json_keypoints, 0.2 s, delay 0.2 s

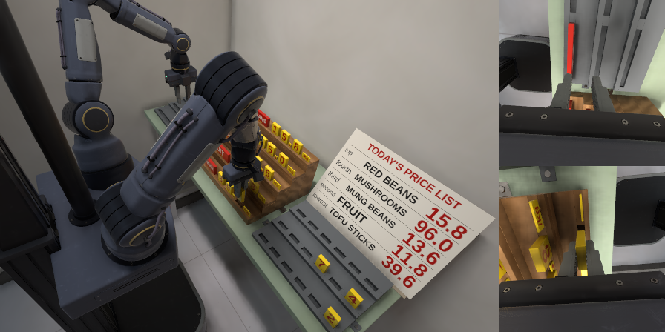R 392 -126 58, 0 0 -100, -100 -1 0, 11. L 409 330 156, 0 0 -100, 100 1 0, 27. Base. Camera 26 -630 737, 45 59 -67, 83 -55 8
{"right": {"points": [391.9, -125.4, 177.5, 407.1, -125.8, 57.5, 375.9, -126.2, 57.6]}, "left": {"points": [408.9, 330.3, 275.7, 432.7, 330.2, 155.7, 385.3, 329.6, 155.7]}, "base": [0.0, 0.0, 0.000]}

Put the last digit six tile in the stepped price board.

{"right": {"points": [392.3, -127.3, 167.5, 402.2, -127.4, 47.5, 382.0, -127.6, 47.5]}, "left": {"points": [408.9, 330.1, 275.8, 432.6, 329.9, 155.8, 385.3, 329.4, 155.8]}, "base": [0.1, -0.1, 0.000]}
